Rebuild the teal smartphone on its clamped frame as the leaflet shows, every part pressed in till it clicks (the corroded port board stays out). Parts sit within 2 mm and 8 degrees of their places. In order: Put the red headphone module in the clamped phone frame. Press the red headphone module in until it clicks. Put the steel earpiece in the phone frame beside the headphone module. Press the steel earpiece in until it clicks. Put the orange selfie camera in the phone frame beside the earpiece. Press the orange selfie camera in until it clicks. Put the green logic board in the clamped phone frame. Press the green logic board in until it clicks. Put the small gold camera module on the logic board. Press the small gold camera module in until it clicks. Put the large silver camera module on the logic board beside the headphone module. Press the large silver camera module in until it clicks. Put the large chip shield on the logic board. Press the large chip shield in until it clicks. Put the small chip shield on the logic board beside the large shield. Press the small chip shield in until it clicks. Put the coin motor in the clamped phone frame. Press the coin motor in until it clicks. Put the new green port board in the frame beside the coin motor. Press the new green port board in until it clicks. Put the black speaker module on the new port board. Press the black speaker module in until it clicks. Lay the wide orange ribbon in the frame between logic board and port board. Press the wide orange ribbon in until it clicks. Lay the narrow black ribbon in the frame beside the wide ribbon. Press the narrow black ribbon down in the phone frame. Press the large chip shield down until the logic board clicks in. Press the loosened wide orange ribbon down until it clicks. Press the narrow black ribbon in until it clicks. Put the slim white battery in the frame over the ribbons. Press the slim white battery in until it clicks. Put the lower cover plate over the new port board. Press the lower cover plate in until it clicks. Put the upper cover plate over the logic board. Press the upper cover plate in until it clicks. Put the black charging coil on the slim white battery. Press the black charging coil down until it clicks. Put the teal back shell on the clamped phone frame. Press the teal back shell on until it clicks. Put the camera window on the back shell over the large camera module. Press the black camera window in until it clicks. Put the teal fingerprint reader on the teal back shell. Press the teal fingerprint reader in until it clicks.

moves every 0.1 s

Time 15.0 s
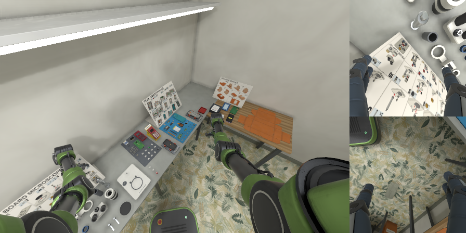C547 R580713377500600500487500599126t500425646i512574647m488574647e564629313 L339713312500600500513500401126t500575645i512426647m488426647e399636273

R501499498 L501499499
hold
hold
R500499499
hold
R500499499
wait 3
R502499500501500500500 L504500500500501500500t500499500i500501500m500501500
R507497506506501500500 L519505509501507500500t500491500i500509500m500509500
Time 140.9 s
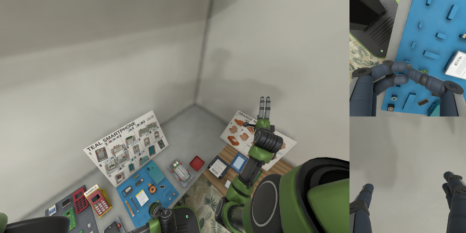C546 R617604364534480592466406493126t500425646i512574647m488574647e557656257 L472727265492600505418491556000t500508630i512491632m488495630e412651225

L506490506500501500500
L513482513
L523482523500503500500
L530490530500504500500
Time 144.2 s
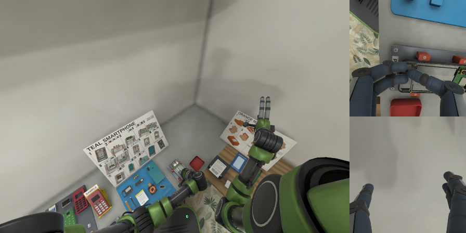C546 R617604363534480592467406493126t500425646i512574647m488574647e557656257 L517727310493600506430491571000t500508630i512491631m488495630e463653248

Lt500504500i500496501m500496500
Lt500505500i500494501m500495500
Li500494501m500497500
Li500494501
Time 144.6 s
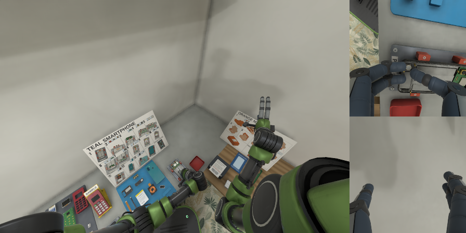C546 R617604363534480592467406493126t500425646i512574647m488574647e557656257 L517727310493600506430491571007t500513630i512488630m488490629e463653248

L500499499t500503499i500493501m500498500
L499495499i500495501m500497501
L499491499t500501500
L499491499i500501500
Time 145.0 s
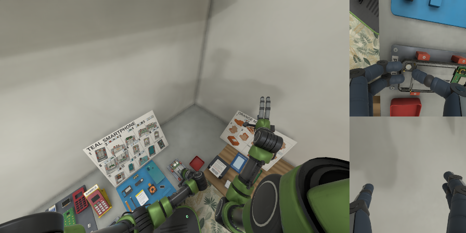C546 R617604363534480592467406493126t500425646i512574647m488574647e556656257 L517726310493600506430491571013t500515630i512482631m488488630e462653248

Lt500499500i500504499
hold
hold
hold
hold
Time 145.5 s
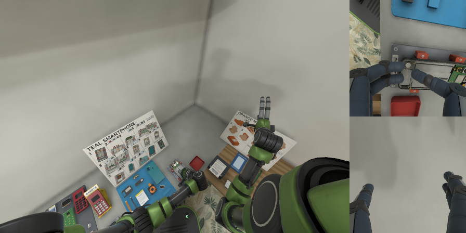C546 R617604363534480592467406493126t500425646i512574647m488574647e557656257 L517725310493600507430491571011t500515630i512486631m488487630e462653248

L500500494491500490500
L501500490482500482500
L501502490483500482500
L501504494
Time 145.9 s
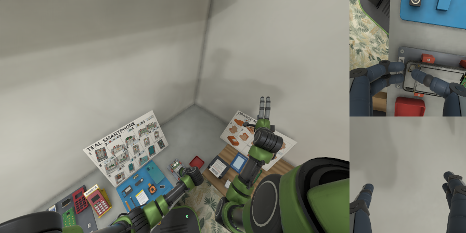C546 R617604363534480592467406493126t500425646i512574647m488574647e556656257 L518725308507599492430511570011t500515630i512486630m488487630e458654247

L500507497
L500508499
L500508499
L500508499
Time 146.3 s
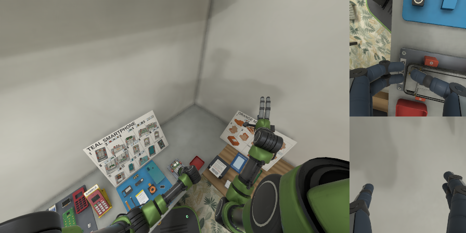C546 R617604363534480592467406493126t500425646i512574647m488574647e557656257 L518727307511599489430515570009t500513628i512486630m488487630e458654247

L500507498t500502502
Lt500503503
Lt500504505
Lt500505505
Lt500506506
Lt500506506
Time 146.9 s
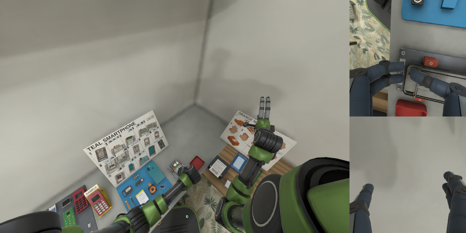C546 R617604364534480592466406493126t500425646i512574647m488574647e557656257 L518727308511599490430515570008t500512627i512486630m488487630e458654248

L501499498t500507507
L500488498t500507507
L495483495500500500500t500503503i500501500m500501500
L485484489501498501500t500495497i500504499m500504499
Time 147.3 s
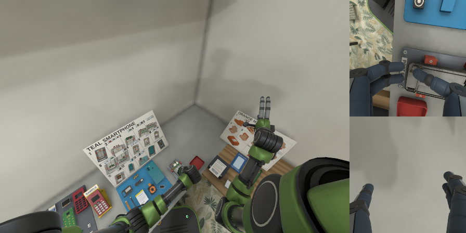C546 R617605363534481592467406493126t500425646i512574647m488574647e556656257 L517723307511599490430515570012t500517632i512487630m488487630e457654247

L472489480503496503500t500490493i500506498m500506498
L458496470504493505500t500498498i500499500m500499500
L449499464505492506500t500502501i500499501m500498501
L444501462506491507500
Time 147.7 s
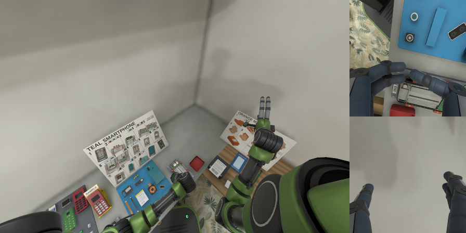C546 R617604363534480592466406492126t500425646i512574647m488574647e557656257 L503722297506600495424508565007t500512628i512488630m488489630e447656238

L443501462506491507500
L443501462505490508500t500500501
L443500462505490508500
L443500461505491508500
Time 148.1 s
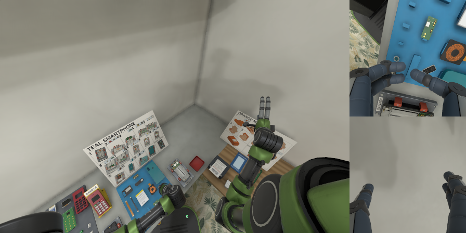C546 R617604364534480592466406493126t500425646i512574647m488574647e557656257 L484722285497600502417497556008t500513630i512488631m488488630e431655227

L448504464504492507500
L458510471503493506500
L472512481502495504500
L485509490
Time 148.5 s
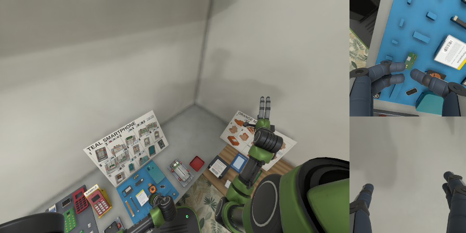C546 R617604364534480592466406492126t500425646i512574647m488574647e557656257 L470725276491599506414490549007t500513630i512488631m488488630e419652221

hold
hold
hold
hold
L500507499
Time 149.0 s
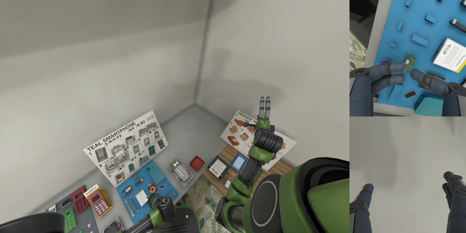C546 R617604364534480592466406493126t500425646i512574647m488574647e557656257 L469726276491599505413489549007t500513630i512488631m488488630e418652220

L500514499500501500500
L500517499
L500514499
L500509499
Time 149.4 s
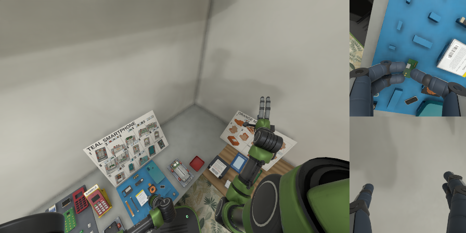C546 R617604364534480592466406493126t500425646i512574647m488574647e557656257 L469731275490599505414489550007t500513630i512488631m488488630e419652221

L500506499
hold
hold
hold
Lt500496500i500504500m500504500
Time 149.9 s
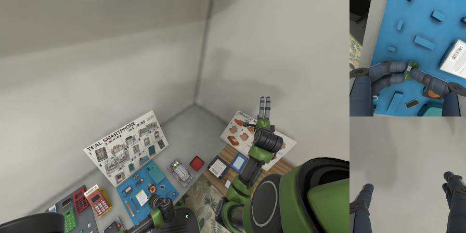C546 R617604364534480592466406493126t500425646i512574647m488574647e557656257 L470732275491599505414489550007t500513630i512488631m488488630e419652221

Lt500495500i500505500m500505500
Lt500495500i500505500m500505500
Lt500495500i500505500m500505500
Lt500498499i500502499m500501499
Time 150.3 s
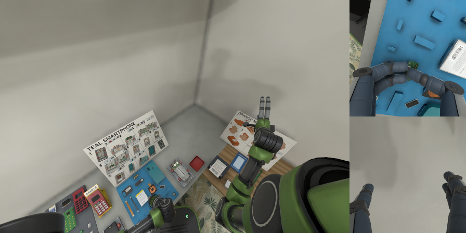C546 R617604364534480592466406493126t500425646i512574647m488574647e557656257 L470732275491599505414489550000t500508630i512492631m488494631e419652221

L500498500t500497498i500503498m500501499
L500496500
L500493500t500496498i500504498m500502500
L499490499
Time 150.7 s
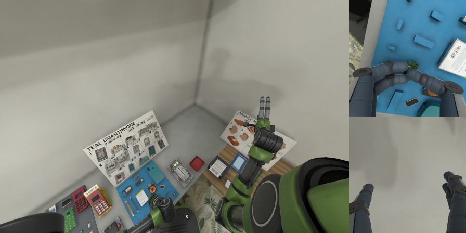C546 R617604364534480592466406493126t500425646i512574647m488574647e557656257 L470731276491599505414489550000t500507630i512492631m488495630e419652221

L499488499
L499487499i500505497m500501499
L500490499
hold
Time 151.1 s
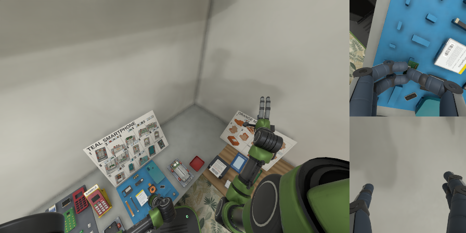C546 R617604364534480592466406493126t500425646i512574647m488574647e557656257 L469727276491599505414489550000t500507630i512492632m488496630e418652221

hold
hold
L510490507
L522482516
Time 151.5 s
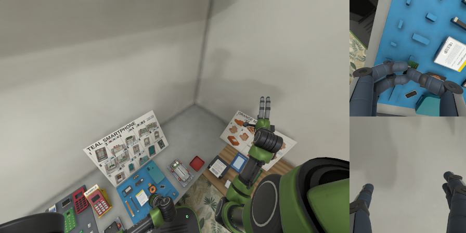C546 R617604364534480592466406493126t500425646i512574647m488574647e557656257 L471725277491599506414489550000t500507630i512492632m488496629e419652221

L539482528
L551490536
L558496542
L561499544501500500500
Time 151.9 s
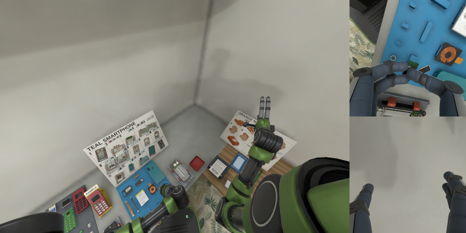C546 R617604364535481592467406493126t500425646i512574647m488574647e557656257 L488722289490599505414489550000t500507630i512492632m488496629e434656230

L561499545
L561499544501500499500
L561499544
L559499543
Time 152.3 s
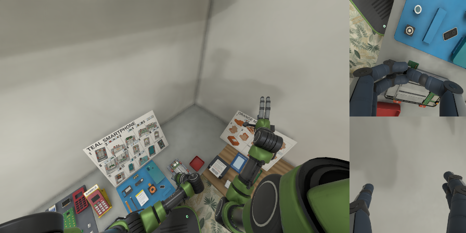C546 R617604363535481592467406493126t500425646i512574647m488574647e557656257 L509722304491599506414489550000t500507630i512492632m488496629e455655243

L550501536
L538504527
L521504515
hold
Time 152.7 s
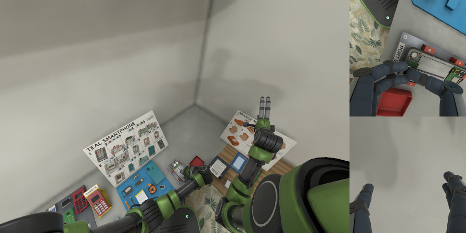C547 R617605363535481592467406493126t500425646i512574647m488574647e556656256 L521723313491599506414489550000t500507630i512492632m488496629e471649254

hold
hold
L499499499501500499500
hold
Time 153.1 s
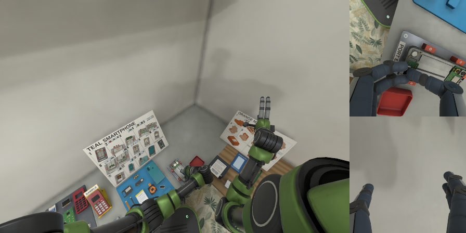C546 R617604363534480592467406493126t500425646i512574647m488574647e557656256 L522723313491599506414489550000t500507630i512492632m488496629e472649254

hold
hold
L500505499500501499500
L499510499500502498500
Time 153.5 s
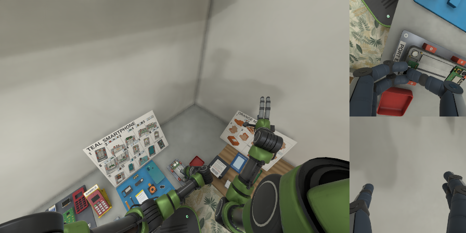C546 R617604363534480592467406493126t500425646i512574647m488574647e556656256 L522724313492599507414490550000t500507630i512492632m488496629e471649254

L499511499
L499508499
L500504499
L499502499500500499500
